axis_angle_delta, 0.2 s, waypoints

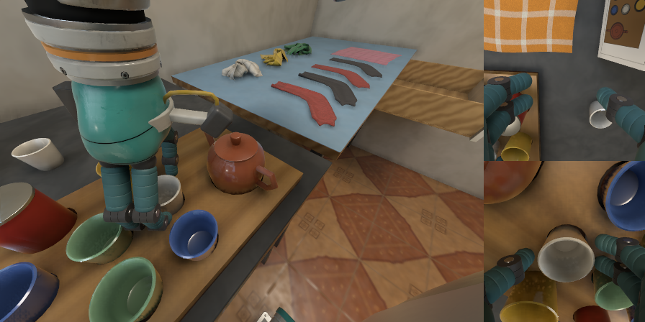R 326 -73 853, 8 9 -99, -72 69 0, 57, tips 0 -38 145, 12 37 146, -12 37 146. L 498 164 965, 0 0 -100, 100 2 0, 61, tips 0 40 146, 12 -38 146, -12 -39 147. Base. Head -46 46. Camera 164 -58 1035, 49 -50 -72, -72 -70 0

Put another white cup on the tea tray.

right position: 0.0 0.0 0.8; rotation: -0.23 -0.26 -0.94 0.4; gripper: 5.8; thumb: 0.0 0.0 0.0; index: 0.0 0.0 0.0; middle: 0.0 0.0 0.0
left position: 0.3 -0.5 0.0; rotation: 0.11 -0.02 -0.99 0.3; gripper: 6.6; thumb: 0.0 0.2 0.0; index: 0.0 -0.3 0.0; middle: 0.0 -0.2 0.0
base: 0.0 0.0 0.0
